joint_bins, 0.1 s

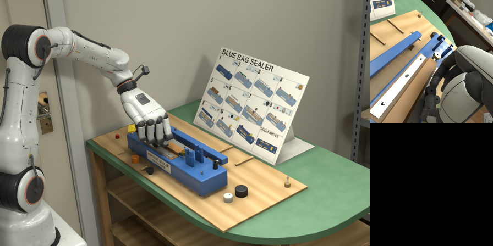R joints -28 15 106 -64 91 97, 548 99 80, 0 -2 -100, 14 -99 2, 7, tips 22 46 154, 26 86 157, 9 63 99, -14 59 88, -31 58 79. Torso joints 457. Base. Camera -321 -1293 960, 52 73 -44, 80 -60 -5

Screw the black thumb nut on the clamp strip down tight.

128 128 128 128 128 128 13 127 124 129 128 131 129 128 128 128 128 128 128 128 128 128 128 128 128 128
